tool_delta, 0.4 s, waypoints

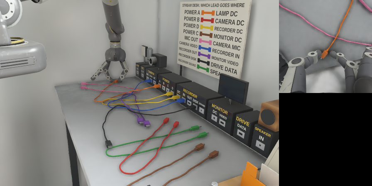R -133 383 1307, -2 100 0, -100 -2 -4, 25, tips 0 -25 175, 30 123 159, 0 24 178, -30 119 162. Base. Camera 1267, 0 34 94, 100 0 0

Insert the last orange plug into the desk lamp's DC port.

R500501503500500500496t500503501i500502498m500494500r500506494
